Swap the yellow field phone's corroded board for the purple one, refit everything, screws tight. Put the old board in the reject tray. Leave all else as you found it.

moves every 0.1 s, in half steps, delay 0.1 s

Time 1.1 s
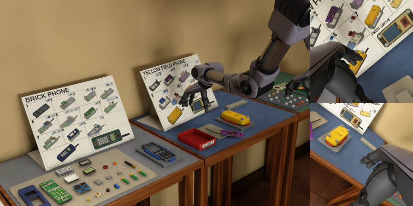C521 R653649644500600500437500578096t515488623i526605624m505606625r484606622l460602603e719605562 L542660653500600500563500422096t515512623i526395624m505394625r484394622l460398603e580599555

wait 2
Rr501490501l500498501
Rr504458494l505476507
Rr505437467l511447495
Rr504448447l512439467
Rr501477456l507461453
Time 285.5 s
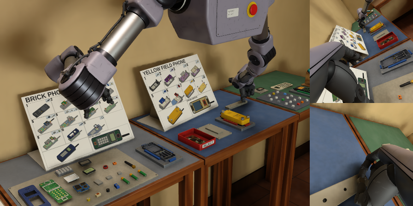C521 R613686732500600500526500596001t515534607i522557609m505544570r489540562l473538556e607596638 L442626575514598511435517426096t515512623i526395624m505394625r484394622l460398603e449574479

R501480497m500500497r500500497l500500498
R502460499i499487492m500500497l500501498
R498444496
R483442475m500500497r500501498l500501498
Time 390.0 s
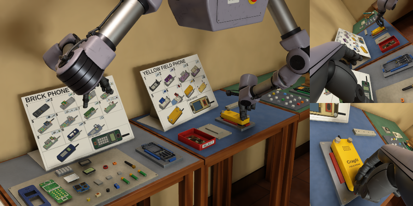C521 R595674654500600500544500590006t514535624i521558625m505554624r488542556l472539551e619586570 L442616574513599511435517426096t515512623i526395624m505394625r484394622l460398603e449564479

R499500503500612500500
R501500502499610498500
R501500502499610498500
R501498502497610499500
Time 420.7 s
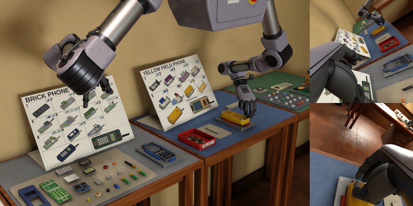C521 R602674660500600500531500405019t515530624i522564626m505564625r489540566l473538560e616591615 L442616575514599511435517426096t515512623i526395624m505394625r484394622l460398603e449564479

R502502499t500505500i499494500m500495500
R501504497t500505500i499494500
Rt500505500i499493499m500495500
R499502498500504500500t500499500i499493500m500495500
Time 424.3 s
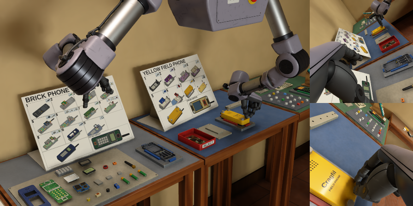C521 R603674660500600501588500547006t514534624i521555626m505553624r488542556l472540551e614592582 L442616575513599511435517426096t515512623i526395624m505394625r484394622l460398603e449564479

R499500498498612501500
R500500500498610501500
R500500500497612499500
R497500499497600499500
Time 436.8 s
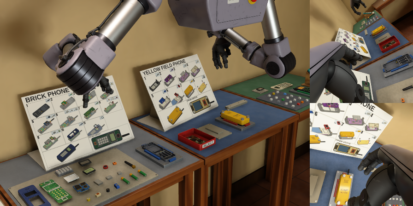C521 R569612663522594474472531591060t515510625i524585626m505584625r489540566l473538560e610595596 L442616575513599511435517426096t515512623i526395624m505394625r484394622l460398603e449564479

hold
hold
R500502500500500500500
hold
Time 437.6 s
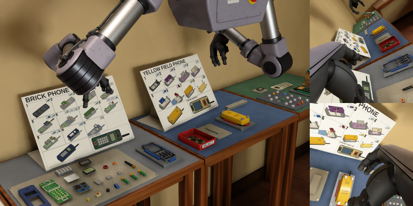C521 R568611663521594474471532590060t515510625i524585626m505584625r489540566l473538560e610595598 L442616575514599511435517426096t515512623i526395624m505394625r484394622l460398603e449564479

hold
hold
hold
hold
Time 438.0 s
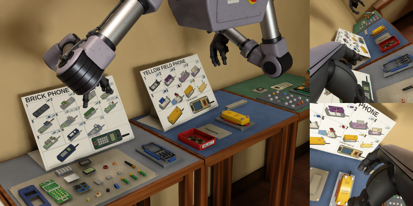C521 R568611663521594474471532590060t515510625i524585626m505584625r489540566l473538560e610595598 L442616575514599511435517426096t515512623i526395624m505394625r484394622l460398603e449564479

done
